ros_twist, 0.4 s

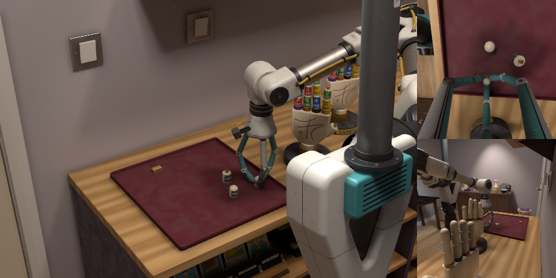R 501 -200 24, 0 0 -100, 88 -47 0, 13, tips 0 -12 199, 11 7 199, -11 7 199. Base. Camera -454 647 873, 71 -51 -49, -59 -81 -1

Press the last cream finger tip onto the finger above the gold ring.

twist: {linear: {x: 0.001, y: -0.011, z: 0.085}, angular: {x: -0.01, y: 0.00, z: 0.04}}
gripper: {position: 0.000}
thumb: {thumb_x: 0.000, thumb_y: 0.000, thumb_z: 0.000}
index: {index_x: 0.000, index_y: 0.000, index_z: 0.000}
middle: {middle_x: 0.000, middle_y: 0.000, middle_z: 0.000}
cmd_vel: {linear: {x: 0.000, y: 0.000}, angular: {z: 0.000}}
